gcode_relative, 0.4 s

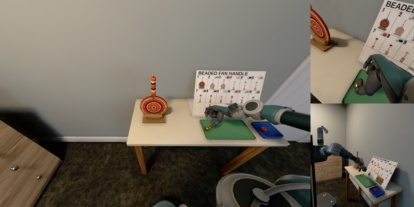R 354 -486 67, 11 41 -90, 96 -26 0, 22, tips 16 21 107, 17 72 108, 6 44 74, -10 40 66, -22 39 60. Base. Head -25 42. Camera 126 -41 554, 67 -31 -67, -42 -91 0

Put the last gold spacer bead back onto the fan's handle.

G91 G1 X-14.5 Y-15.9 Z-39.9 A-0.1 B0.0 C0.8 S22.2
